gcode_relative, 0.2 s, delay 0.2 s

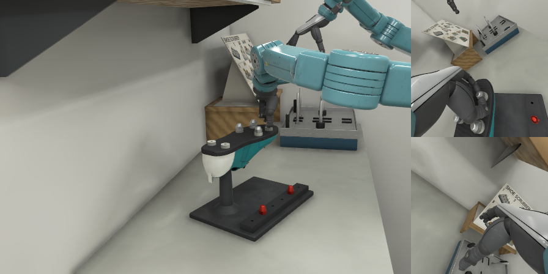R 532 -196 353, 0 0 -100, 100 0 0, 96, tips 15 -12 123, 21 106 124, 4 106 125. L 539 169 197, 0 0 -100, -48 88 0, 6, tips 18 -31 107, 18 -62 108, 7 -43 66. Base. Camera 197 1125 470, 47 -84 -28, -88 -48 -5

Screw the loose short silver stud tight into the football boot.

T2 G91 G1 X-0.9 Y1.1 Z0.6 A0.1 B0.0 C19.1 S14.3
T2 M100 (thumb) -0.9 3.6 -0.2
T2 M100 (index) -0.9 -4.7 -0.2
T2 M100 (middle) 0.0 0.0 1.9
